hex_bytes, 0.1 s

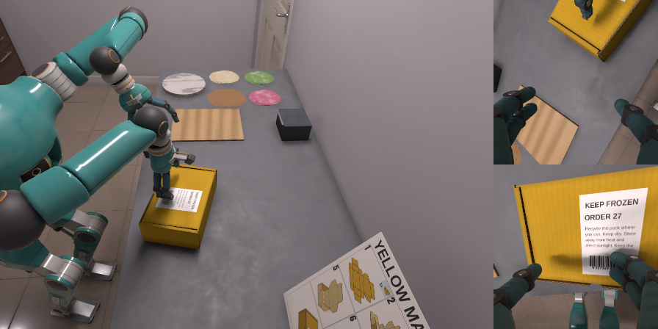R -165 625 572, 5 98 21, -11 21 -97, 86, tips 0 -52 145, 12 51 147, -12 51 146. L -231 579 743, 49 87 -3, -79 43 -43, 100, tips 0 59 146, 12 -58 146, -12 -58 147. Base. Camera 1537, 5 69 72, 100 -8 0

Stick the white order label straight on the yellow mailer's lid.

7FD85B81480080080051A80080080080080080080080080080080080080080080034F800800800800800800800800800800800800
